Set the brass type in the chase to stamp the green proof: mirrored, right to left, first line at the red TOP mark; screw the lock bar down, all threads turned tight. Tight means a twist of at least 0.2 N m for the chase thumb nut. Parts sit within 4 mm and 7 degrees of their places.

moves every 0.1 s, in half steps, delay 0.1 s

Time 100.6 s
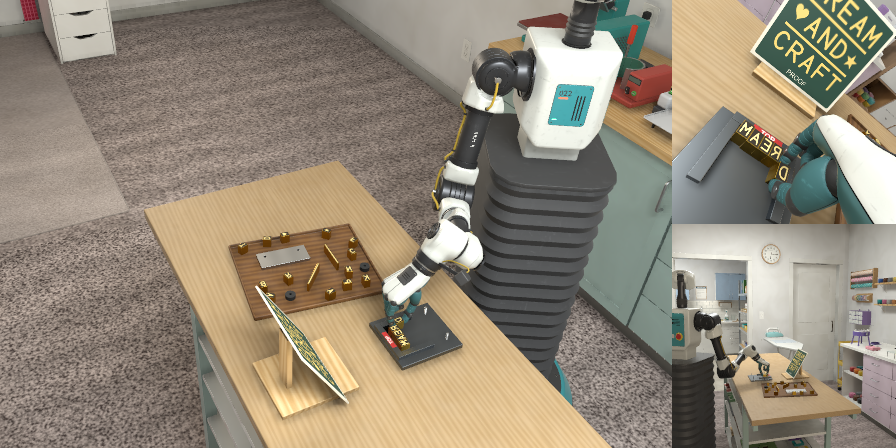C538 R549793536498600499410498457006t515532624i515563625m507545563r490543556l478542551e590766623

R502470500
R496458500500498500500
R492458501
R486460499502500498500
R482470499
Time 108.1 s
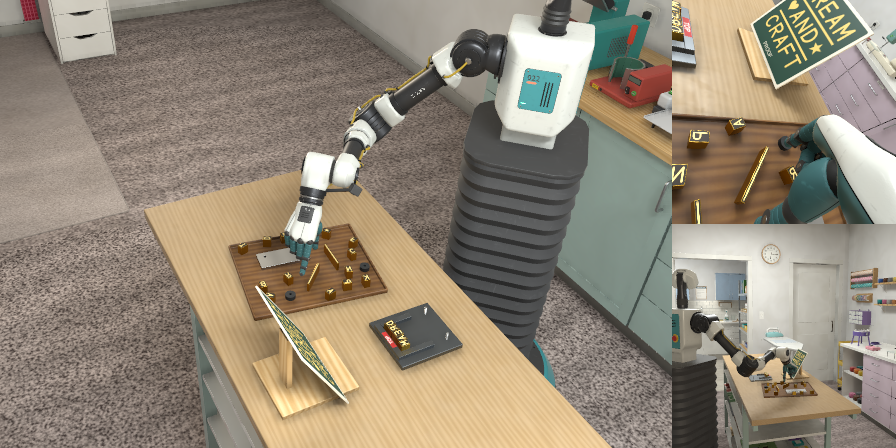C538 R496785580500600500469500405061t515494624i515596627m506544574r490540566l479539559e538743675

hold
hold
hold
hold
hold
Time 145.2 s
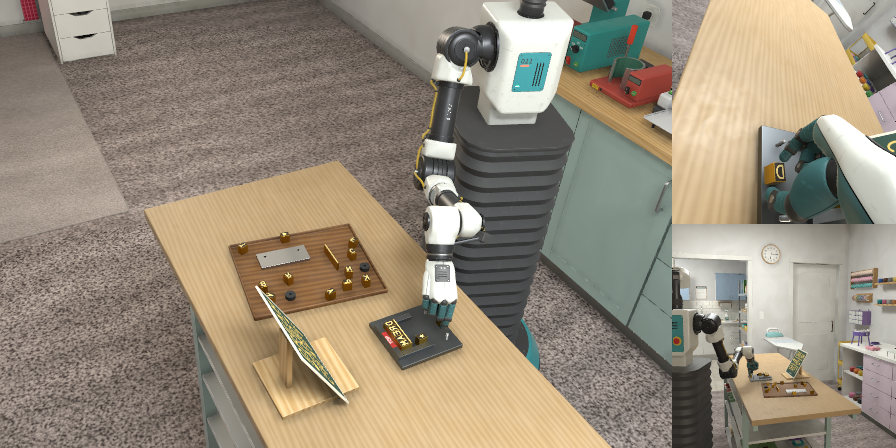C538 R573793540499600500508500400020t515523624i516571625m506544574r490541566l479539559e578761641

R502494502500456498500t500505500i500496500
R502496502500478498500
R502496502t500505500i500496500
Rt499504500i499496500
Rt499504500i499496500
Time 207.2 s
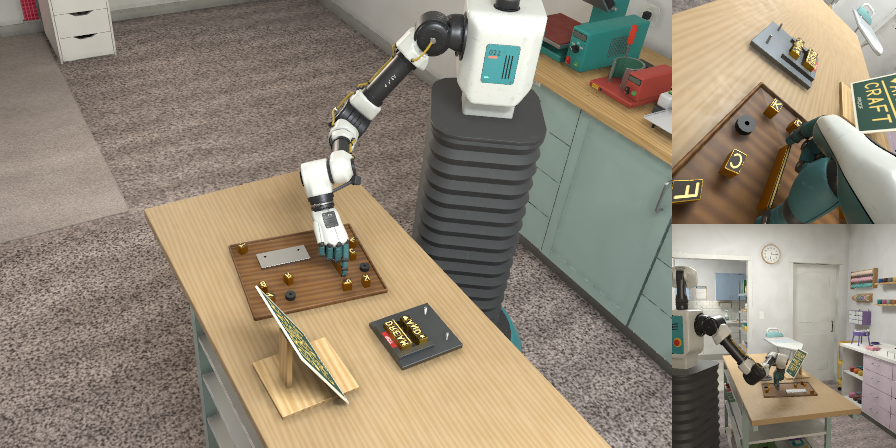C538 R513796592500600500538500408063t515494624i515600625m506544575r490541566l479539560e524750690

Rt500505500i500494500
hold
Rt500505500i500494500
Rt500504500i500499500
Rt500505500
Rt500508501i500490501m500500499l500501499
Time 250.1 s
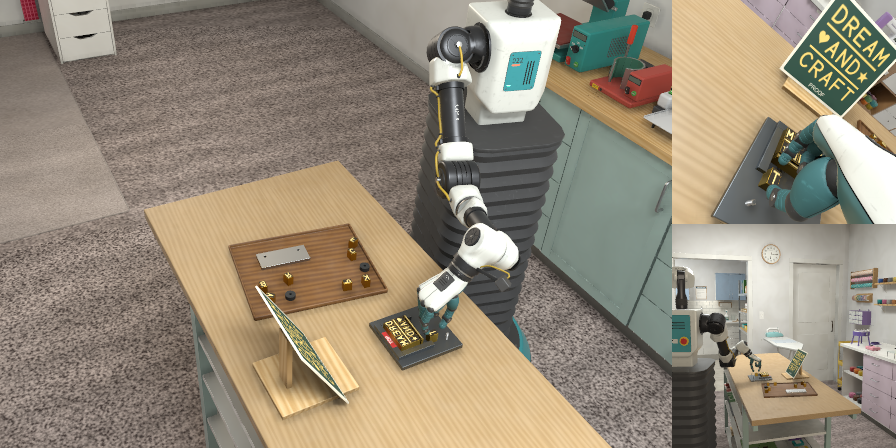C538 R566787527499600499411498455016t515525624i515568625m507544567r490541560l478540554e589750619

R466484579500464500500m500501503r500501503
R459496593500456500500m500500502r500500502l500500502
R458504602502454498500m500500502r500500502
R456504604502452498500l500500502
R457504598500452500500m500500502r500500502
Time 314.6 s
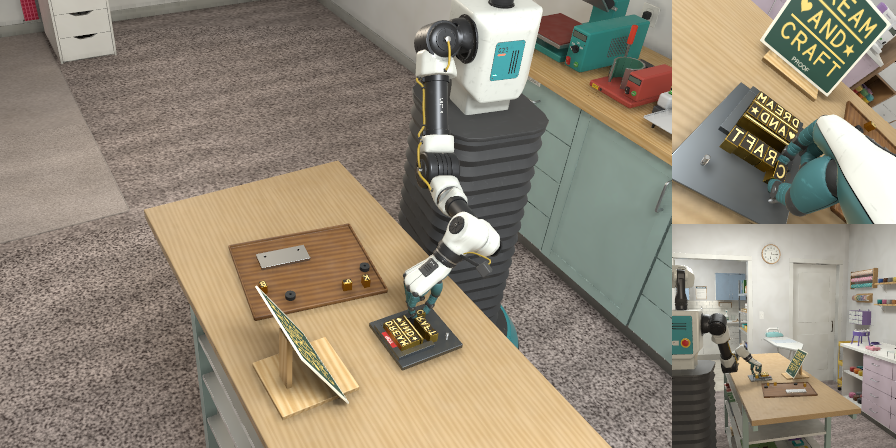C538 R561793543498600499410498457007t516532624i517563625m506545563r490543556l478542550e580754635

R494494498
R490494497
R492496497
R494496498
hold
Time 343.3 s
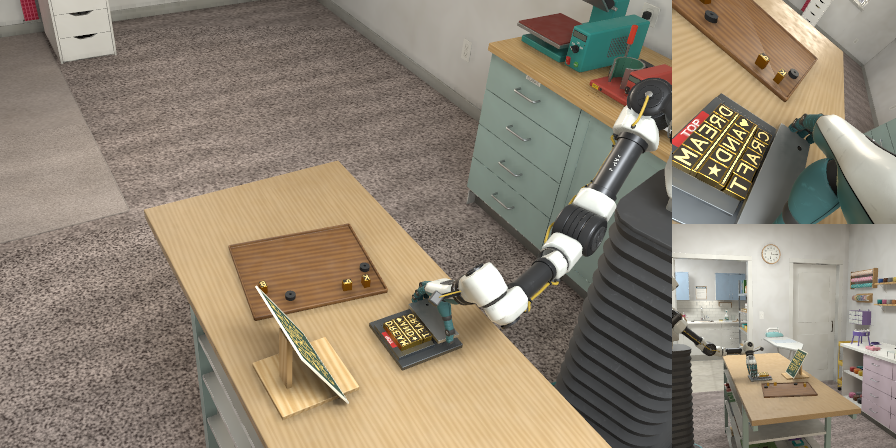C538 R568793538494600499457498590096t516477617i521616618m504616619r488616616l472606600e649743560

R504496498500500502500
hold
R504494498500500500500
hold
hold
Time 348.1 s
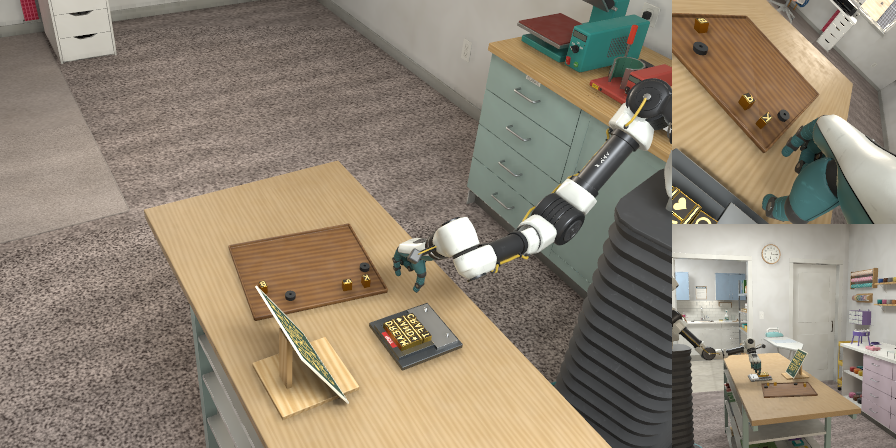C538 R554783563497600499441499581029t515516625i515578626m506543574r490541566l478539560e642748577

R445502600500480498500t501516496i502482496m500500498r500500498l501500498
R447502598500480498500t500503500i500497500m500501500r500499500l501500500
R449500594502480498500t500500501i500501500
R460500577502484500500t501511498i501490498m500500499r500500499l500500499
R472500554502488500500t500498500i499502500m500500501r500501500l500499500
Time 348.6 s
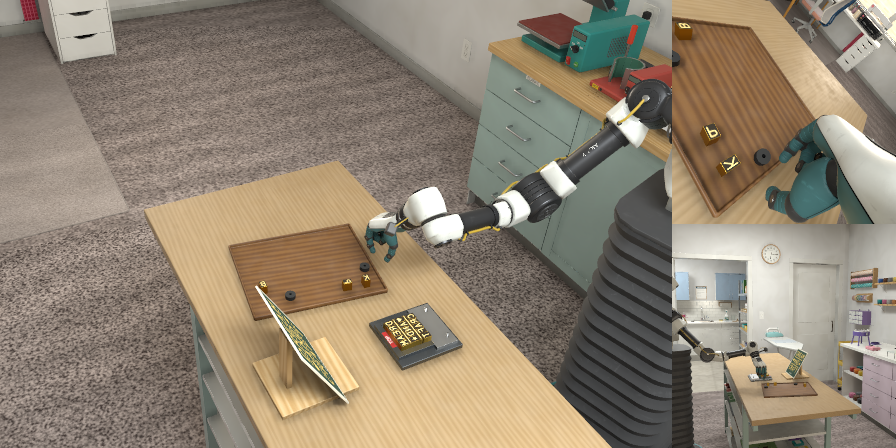C538 R539784588500600500428500569020t515523624i516571625m506544574r490540566l479539560e634747597

R486498529t500498500i499502501
R495494512r500500501l500500501
hold
hold
hold
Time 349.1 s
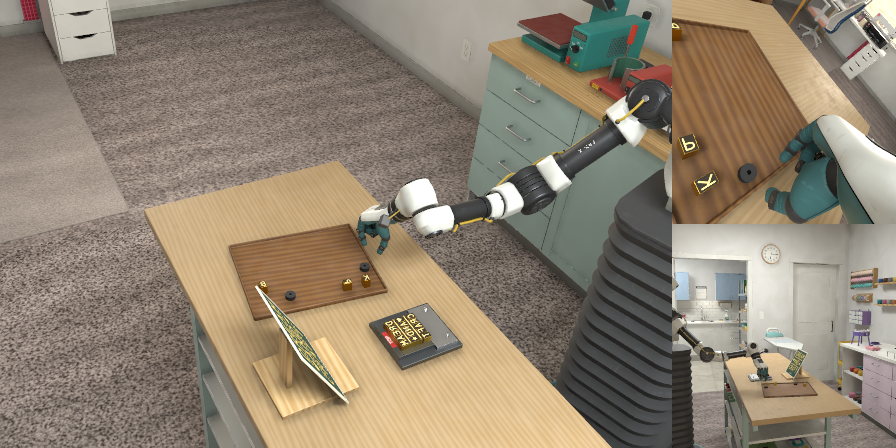C538 R536784594500600500425500566020t515522624i515571625m506544574r490540566l479539560e632746602

R498506494
R489516487
R483530481
R483538481
R491542487
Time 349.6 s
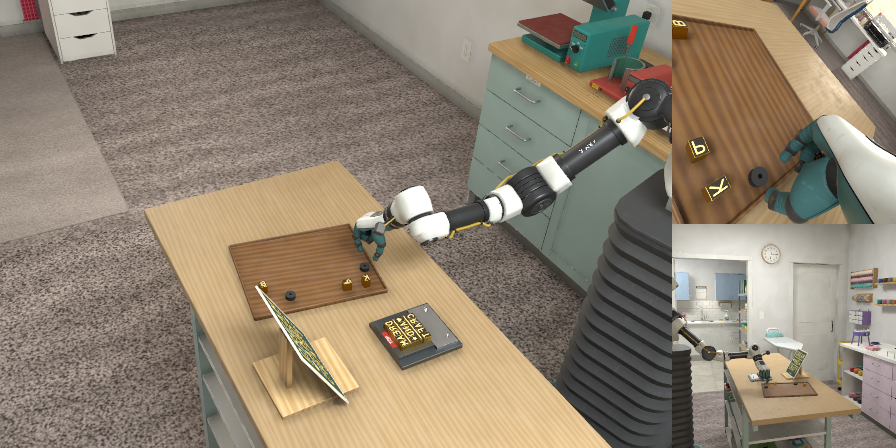C538 R533790592500600500425500566020t515522624i515571625m506544575r490540566l479539560e631744598

R500536494
R504528500
R504516502
R504506500
hold
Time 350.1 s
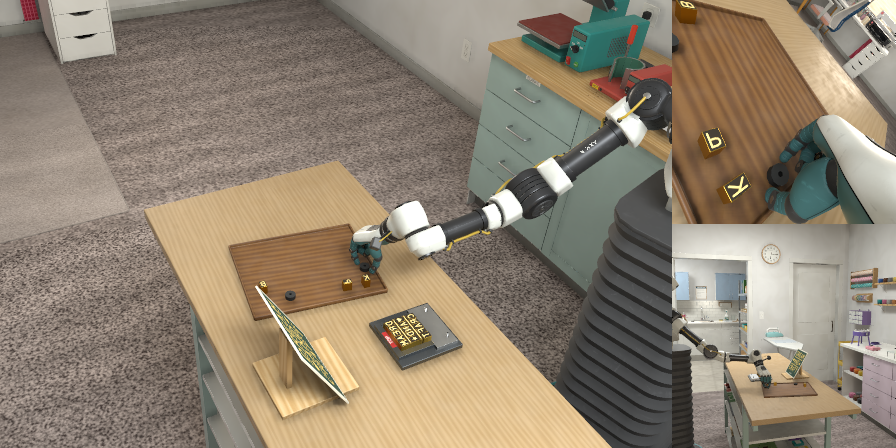C538 R532798591500600501425500566020t515522624i515571625m506544575r490540566l479539560e630742593

hold
Rt500506500i500495500
hold
Ri500494500
Rt500504500i500494500
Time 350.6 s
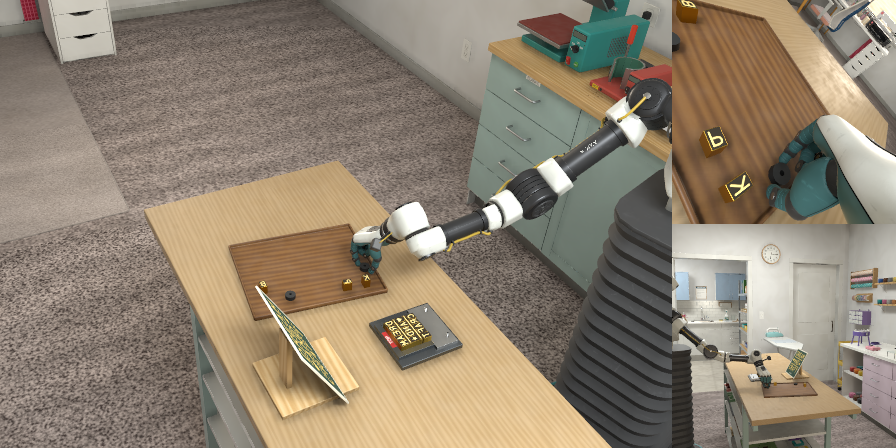C538 R532798590500600500425500566013t515527624i515567626m506544574r490540566l479539560e630742593

Rt500504500i500494500
Rt501504499i501494498
Rt501515495i502484494m500500497r500500498l500500498
Rt502525491i504476490r500500497l501500497
Rt503528489i505475489m500500497
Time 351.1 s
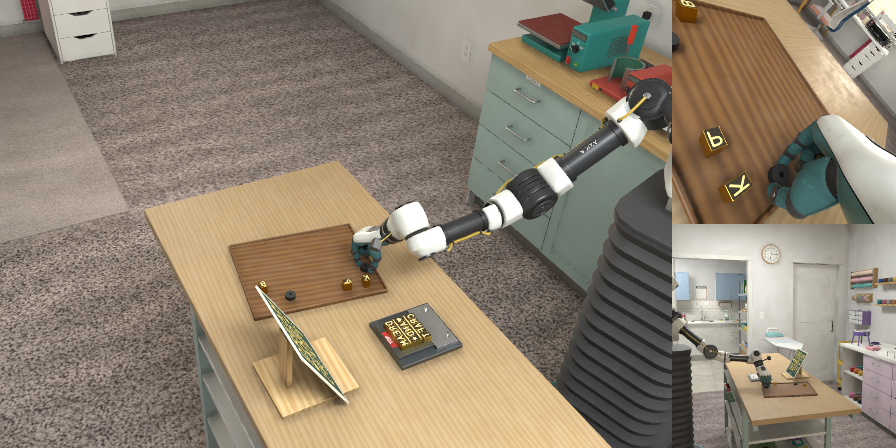C538 R532798590500600500425500566010t515528624i515563625m506544573r490540565l478539559e630742593

Rt503528489i505475489m500500497r500500497l501501497
Ri502474489m500500497r500500497
Rt509525491i493475489m500500497l500500498
Rt513524491m500500497r500500497l500500498
hold
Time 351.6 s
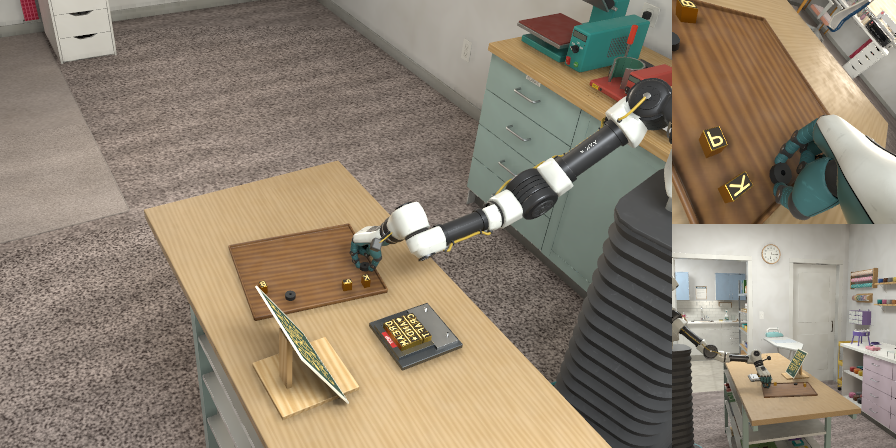C538 R532798590500600500425500566008t510531623i519563625m506544569r490540561l479540555e630742593

R502488502t511526490m500500497r500501497l500501498
R502478502
R504458500t505527490m500500497l500501498
R504438500500498500500i502474489m500500497r499501498l500501498
R506428498500492500500
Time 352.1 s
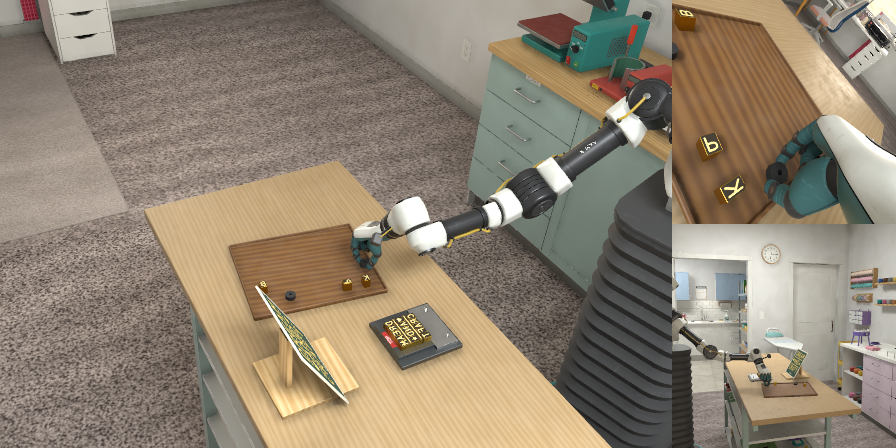C538 R532793590500600500425500566009t519530624i518563625m506544565r490541558l478541552e630743594

R509434491500482500500
R517454481500466500500t500527490i505475490m500501500r500502499
R522476472500448500500
R527492466500434500500t498527490m500501500
R527498464500430500500i500473488
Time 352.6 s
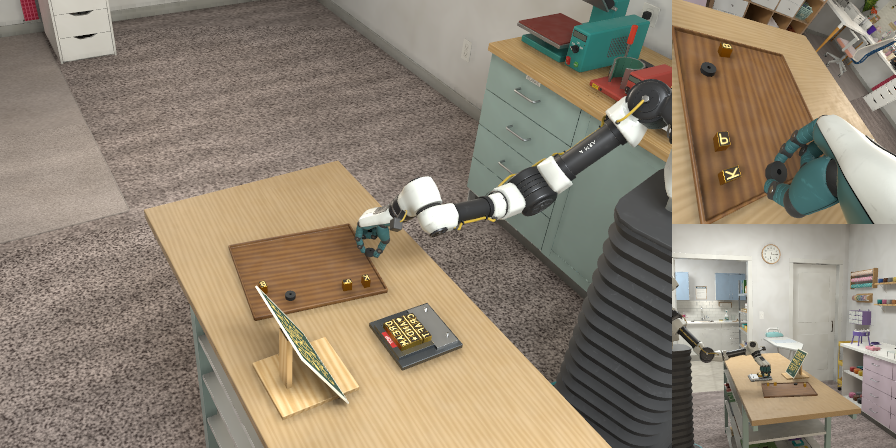C538 R535782586500600501409499542009t518530624i522564626m506545563r490543556l478542551e633746602

R527500462500428500500t504526490i498473488
R527500460498428500500
R529498460498426500500t507527489i505474489
R529498460500426500500
R527498462500428500500t502527489i505475490
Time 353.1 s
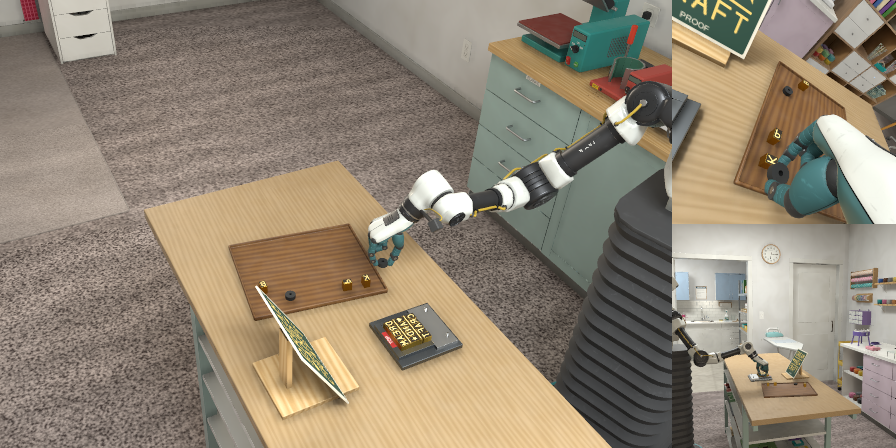C538 R542782576499600501402500478009t520530624i515563625m506545563r490543556l478542551e638750613

R527500460498428500500t500527490
R527500460498428500500t499526490i503473489
R527500460500426498500i495472487
R525498462500428498500t509525490
R527498460498426500500i504473489
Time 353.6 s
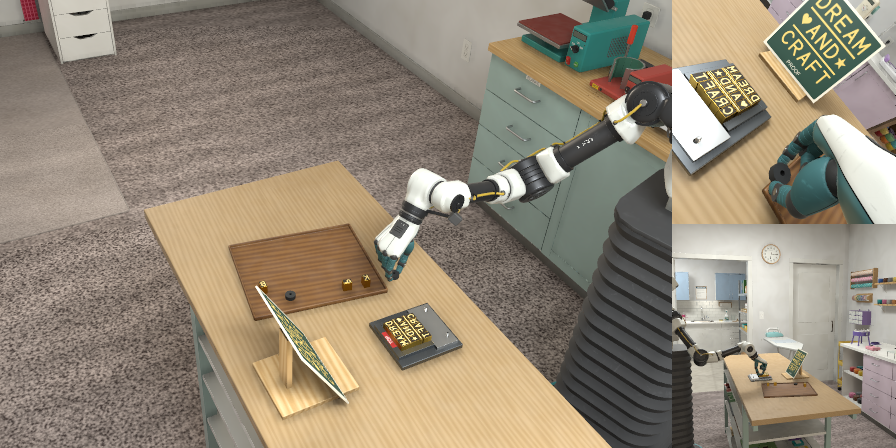C538 R549783566499600501435501424009t515530624i515564625m506545563r490543556l478542551e636748617

R527500460498428500500
R527498460500428500500t501526490i504474489
R527498460500428500500
R529498460500426500500
R527498460500428500500
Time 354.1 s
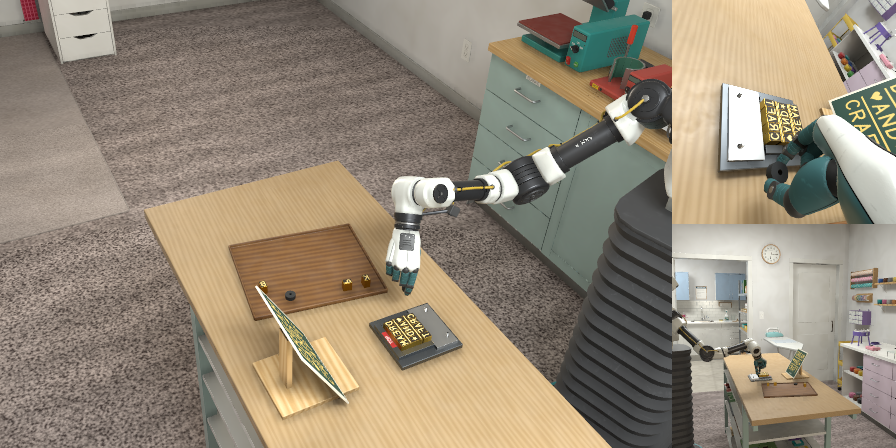C538 R555784556499600500495500400009t520530624i517564625m506545563r490543556l478542551e629742608

R527498462500432500500t500526490
R524496468500442500500
R518496479502458500500
R511496489502476500500
R508496495500490500500
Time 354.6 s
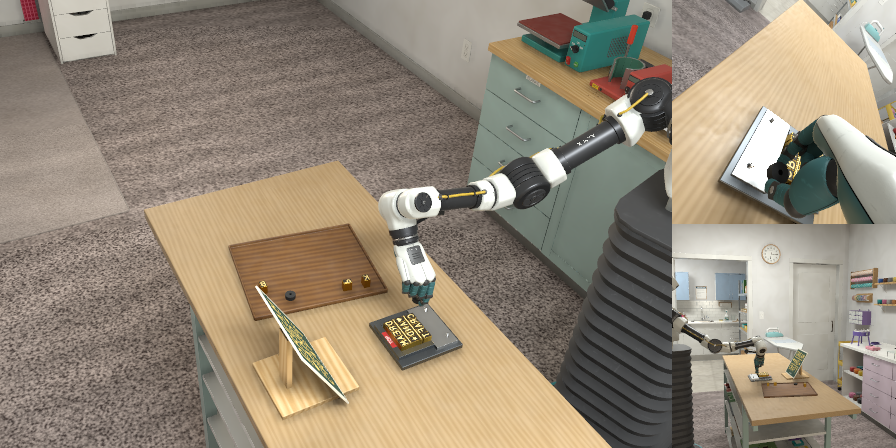C538 R560785548500600500543500410009t519530624i516564625m506545563r490543556l478542551e623732590

Rt500526490i504473489
hold
hold
R508500503
R516504505t499526490
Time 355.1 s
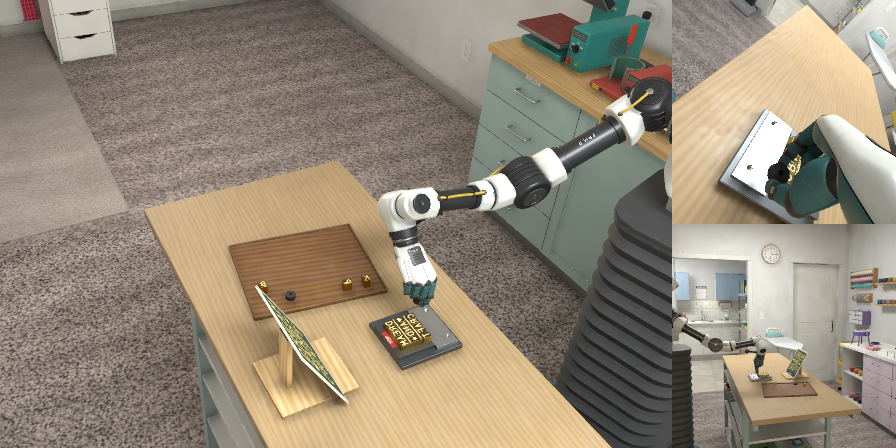C538 R560785547500600500545500411009t519530624i515564625m506545563r490543556l478542551e622731589

R527510508
R533512510
R527512508
R518510503
R508508499
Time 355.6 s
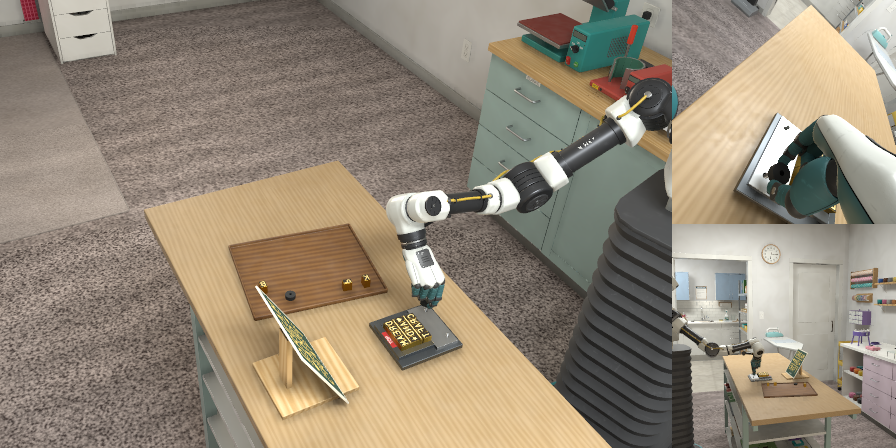C538 R566788549499600500545500411009t516530624i515564625m506545563r490543556l478542551e627738594

R504506500
hold
R504498500
hold
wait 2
R504498500500502500500
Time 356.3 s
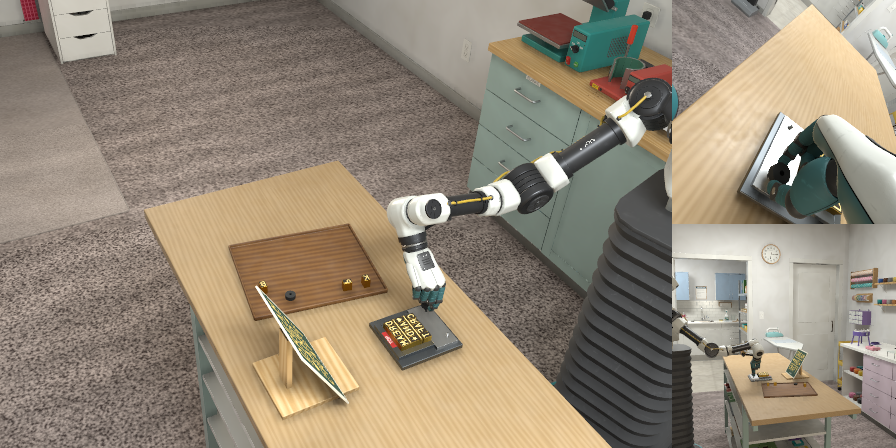C538 R566790549500600500545500411009t516530624i515564625m506545563r490543556l478542551e627739594

R504500500
R504502500
R502502500
R502502500t500526490i505472488
hold
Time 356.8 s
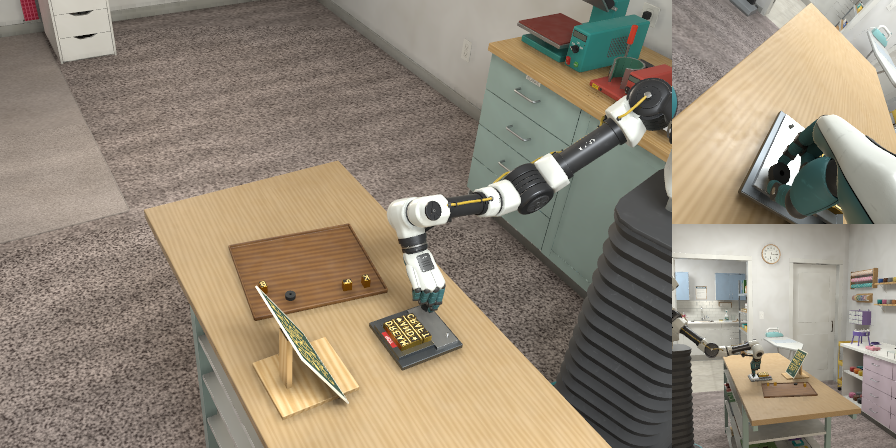C538 R566791549500600500544500410009t516530624i515564625m506545563r490543556l478542551e627739594

R504498500
hold
Rt506525491
hold
hold
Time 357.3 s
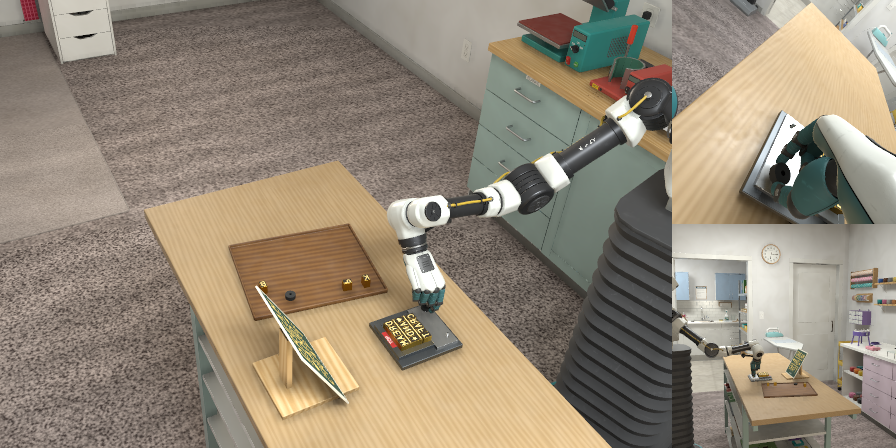C538 R566792549500600500544500410009t512531624i518564626m506545563r490543556l478542551e627739594

R504498500
R504500500t506526490i502473488
R504502502
R504502502500510500500t507526490
R504500502500530500500
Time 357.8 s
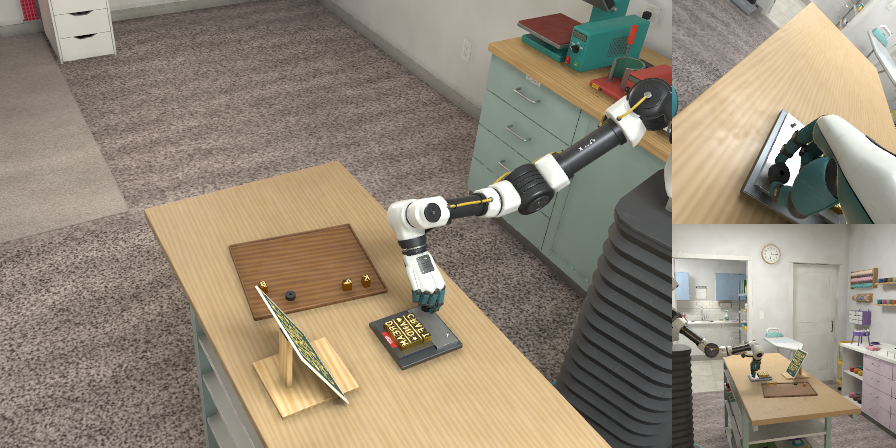C538 R566792549500600500544500410009t513530624i520563625m506545563r490543556l478542551e627739594

R504496502500556500500t508527490
R504498502500582500500
R504498502500598500500t510527490
R504498502500604500500
R504498502500606500500
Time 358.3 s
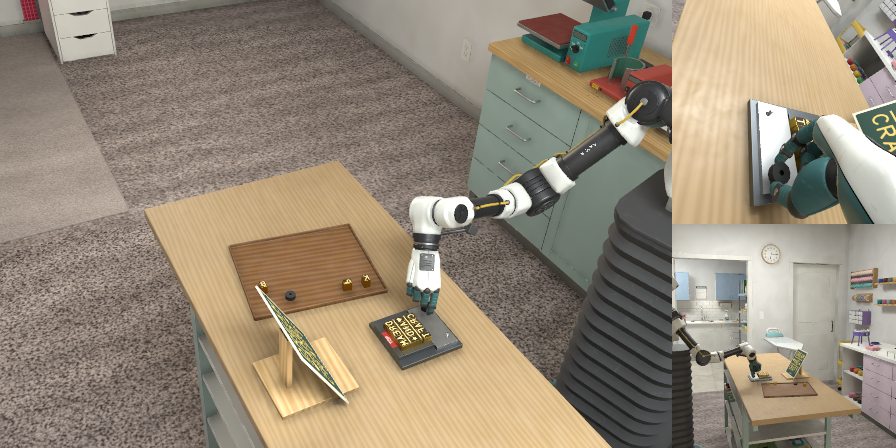C538 R566793549500600500482500402009t513530624i520563625m506545563r490543556l478542551e637750607

R504498502500608500500
R506498502500610500500
R506496502502610500500t509526489
R506496502502602502500
R506496500502582502500
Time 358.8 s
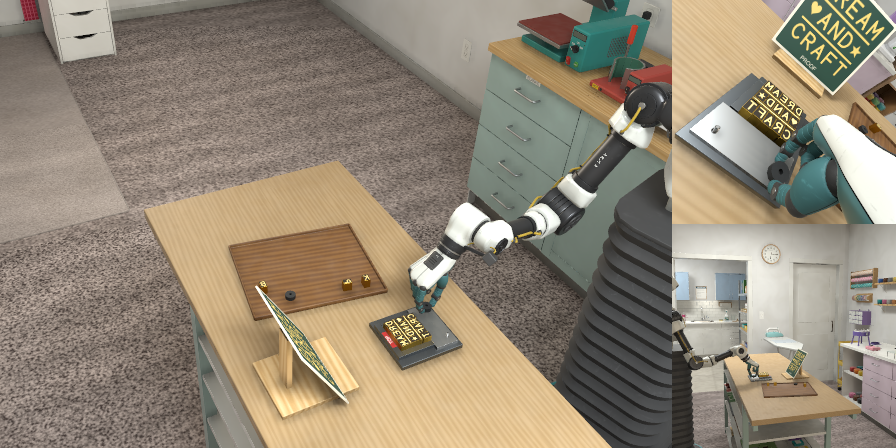C538 R566793549501600499410500457009t516531624i520564626m506545563r490543556l478542551e654761602

R506496500502554502500
R506496500502526500500
hold
hold
Rt504522492i500473489
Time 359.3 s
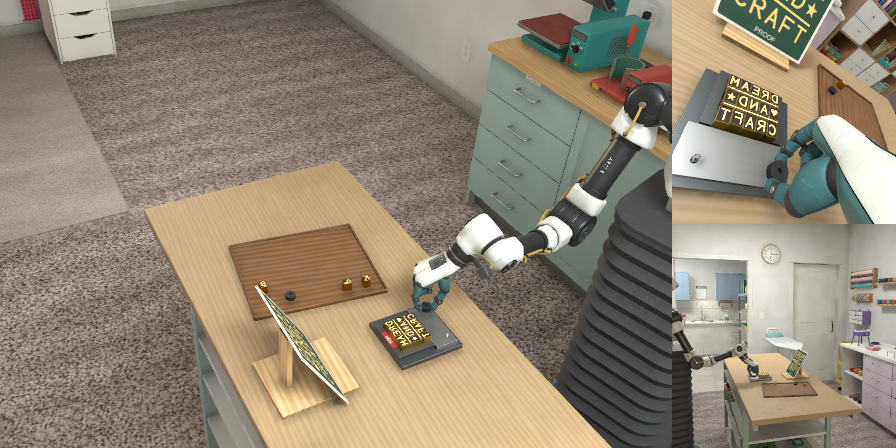C538 R566793550499600500401499489009t519531624i520565626m506545563r490543556l478542551e659762593

Rt501509498i499489497
Rt499499500i501501500
Rt498497500i503503500
Rt499495500i502504500
Rt498492500i500505500m500499504r500498504l500499503
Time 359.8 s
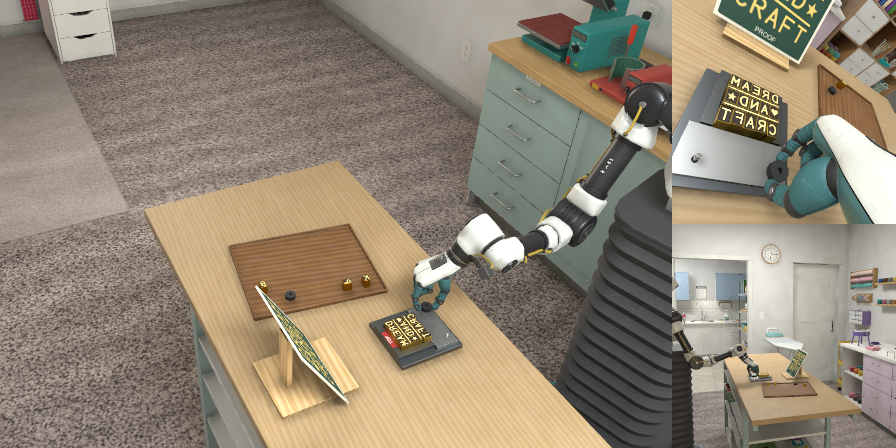C538 R567793550500600500401500489013t519529624i519569626m506545563r490543556l478542551e659762593

Rt497494501i498505500m500499506
Rt497496500i497503499r500498507l501498506
Ri497499499m500500506r500500504
R513498509i498498500m500500506r500500504l500500503
R526498520t499500500r500500502l500500502
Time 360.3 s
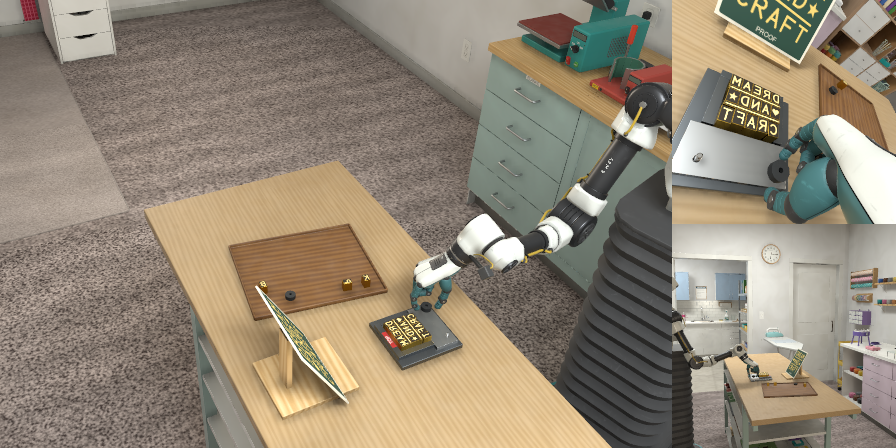C538 R567793549500600500401500488021t516522624i516572625m506544570r490541562l479539557e659762592

R532498522i499499500r500500502l500500502
R531498518r500500502
R535498507i500493499
R538498497i501492499r500499501
R535498485i501492499r500499501
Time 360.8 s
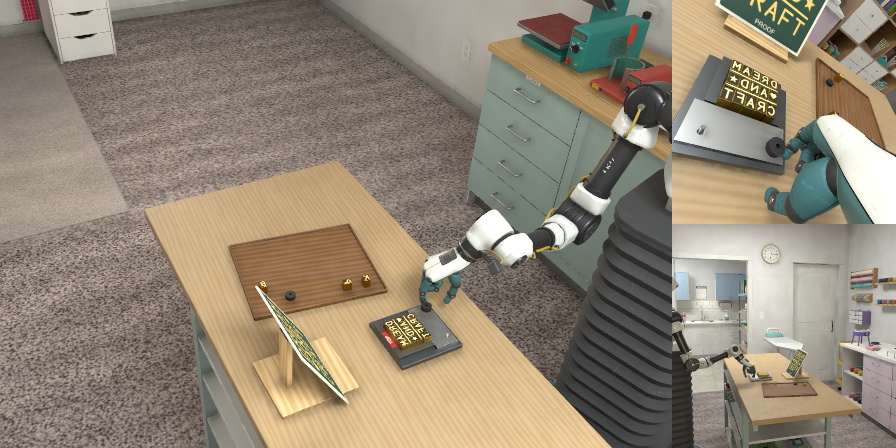C538 R574793554499600500401500489023t515522624i514575626m506544574r490541565l478540559e664765597

R526496478i502492499
R512498473i501497500
R496498472i500501500
R482498475i499503501
R473496482
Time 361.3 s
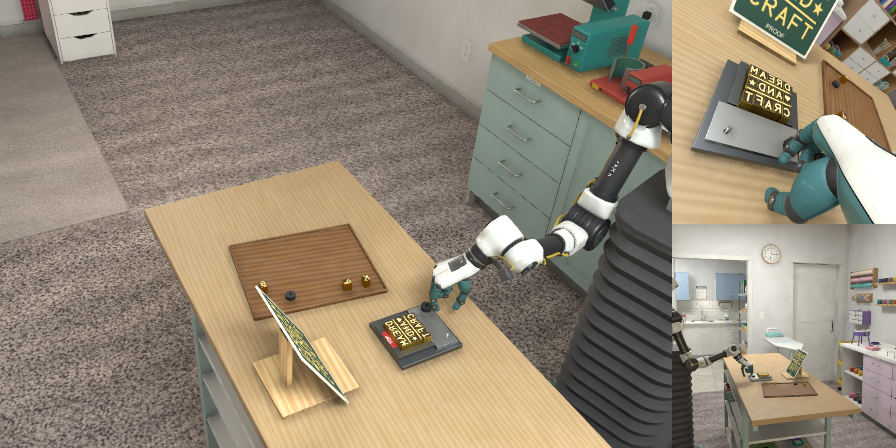C538 R577793548500600500401500488019t515522624i516568625m506544574r490540566l478540559e668765593

R471496494i499505501
R472496504i499509501
R475498516i498512501
R478498526i497515502
R487498535i497517502
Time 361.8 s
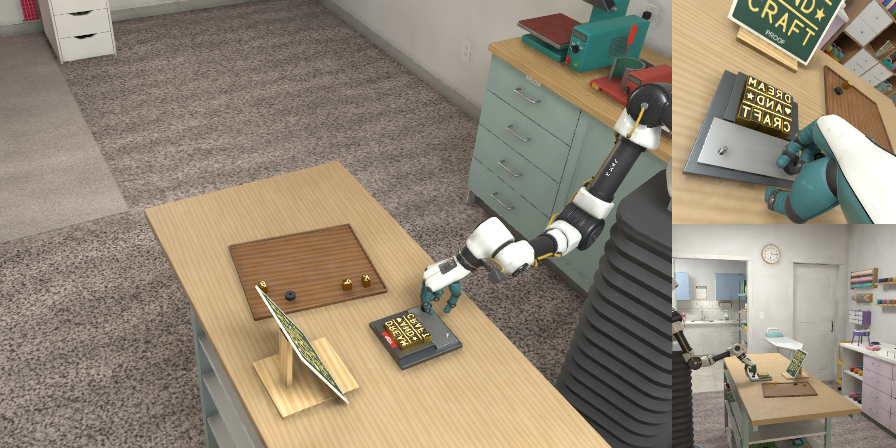C538 R571793546500600499401500487015t515522624i518561623m506544574r490540566l478540559e662763591

R495498544i496519502
R509500543i496510500
R522498526i497500500
R533496508500502500500i499495500
R538496493i501491500
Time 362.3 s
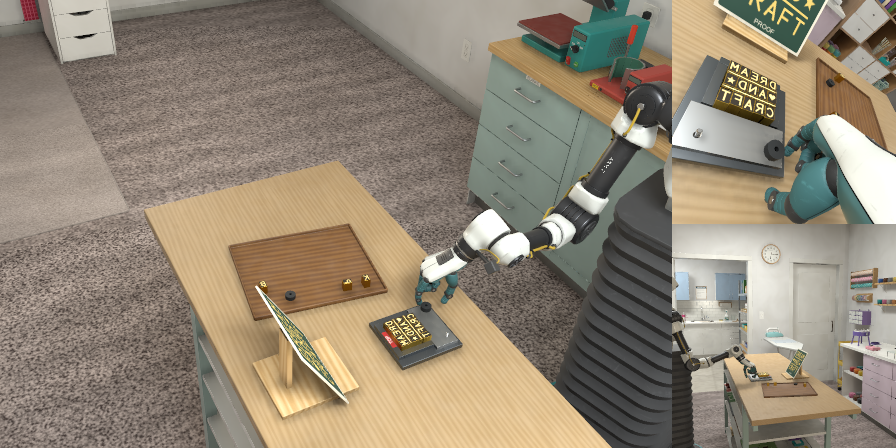C538 R572793554500600500401500488025t515522624i513581626m506544574r490540566l478540559e662764597

R533498483i502491500
R524496478i502491499
R510496473
R496496474
R484498477i500500501
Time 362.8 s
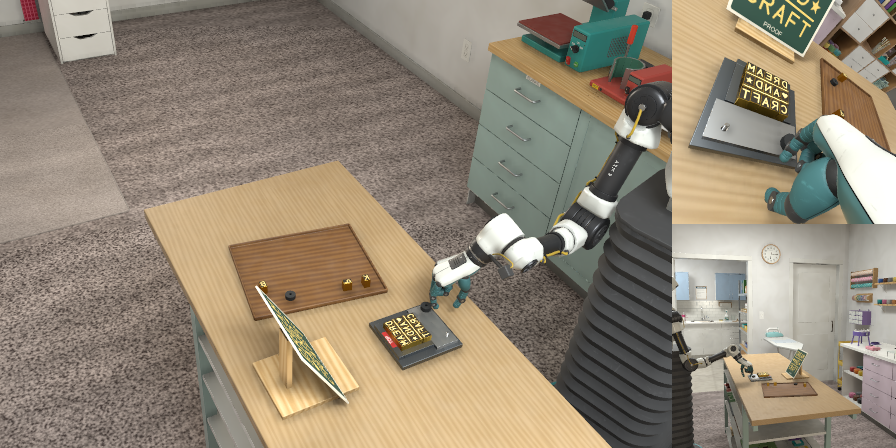C538 R578793550500600500401500489020t515522624i515571625m506544574r490540566l478540559e668766594

R475498482i500501501
R471498492i500503501
R470498502i499507501
R475498514i498509501
R480498526i497511501
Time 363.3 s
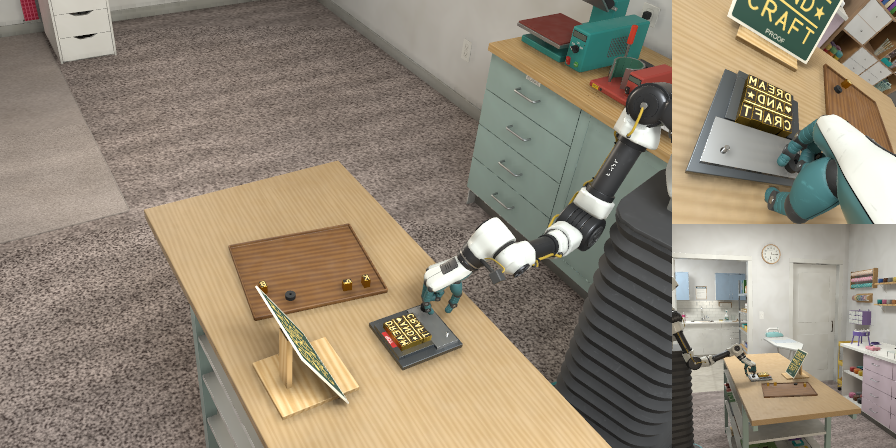C538 R572793546500600499401500488017t515522624i517564625m506544574r490540566l478540559e663763590

R491498535i497513501
R501498542i497511501
R515498535i497501500
R524496522i498496500
R533496506i499495499
